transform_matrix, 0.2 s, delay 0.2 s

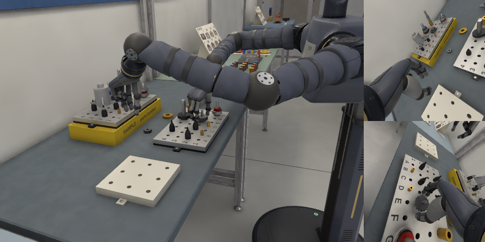R 500 10 48, -1 0 -100, 59 81 -1, 57, tips 15 11 125, 24 83 126, 6 82 125, -10 41 60, -22 40 55. L 690 300 191, 0 0 -100, -70 71 0, 31, tips 15 -23 124, 24 -69 125, 6 -70 125, -10 -40 66, -22 -39 59. Base. Camera 425 1098 504, 13 -91 -40, -99 -12 -4
right matrix: -0.809 0.587 -0.015 0.500 0.587 0.809 0.002 0.010 0.013 -0.008 -1.000 0.048; gripper: 0.057; thumb: 0.015 0.011 0.125; index: 0.024 0.083 0.126; middle: 0.006 0.082 0.125; ring: -0.010 0.041 0.060; little: -0.022 0.040 0.055
left matrix: -0.714 -0.700 0.001 0.690 -0.700 0.714 0.001 0.300 -0.002 0.000 -1.000 0.191; gripper: 0.031; thumb: 0.015 -0.023 0.124; index: 0.024 -0.069 0.125; middle: 0.006 -0.070 0.125; ring: -0.010 -0.040 0.066; little: -0.022 -0.039 0.059
base: 0.000 0.000 0.000

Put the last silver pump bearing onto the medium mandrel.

right matrix: -0.809 0.587 -0.015 0.501 0.587 0.809 0.002 -0.002 0.013 -0.007 -1.000 0.084; gripper: 0.052; thumb: 0.015 0.016 0.125; index: 0.023 0.081 0.126; middle: 0.006 0.081 0.125; ring: -0.010 0.040 0.066; little: -0.021 0.039 0.059
left matrix: -0.714 -0.700 0.001 0.690 -0.700 0.714 0.001 0.300 -0.002 0.000 -1.000 0.192; ring: -0.010 -0.040 0.065; little: -0.022 -0.039 0.060
